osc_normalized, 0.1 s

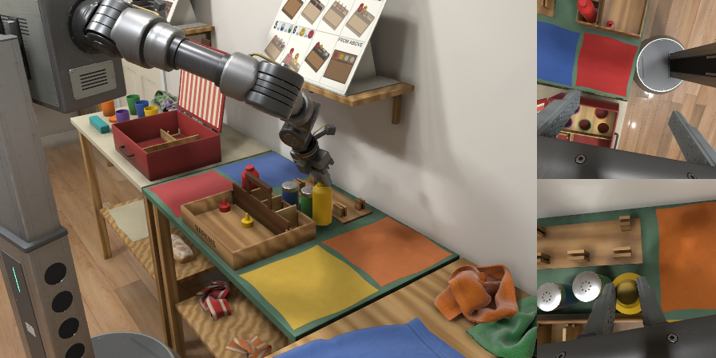R 508 -509 158, 49 -7 -87, -13 -99 0, 27. L 372 15 475, -5 -17 -98, -95 30 0, 110. Base. Camera -640 -1296 842, 68 59 -44, 64 -77 -3

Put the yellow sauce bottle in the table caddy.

[-0.015, 0.009, 0.071, 0.000, 0.000, 0.000, 0.63, 0.000, 0.000, 0.000, 0.000, 0.000, 0.000, -1.00, 0.000, 0.000, 0.000]
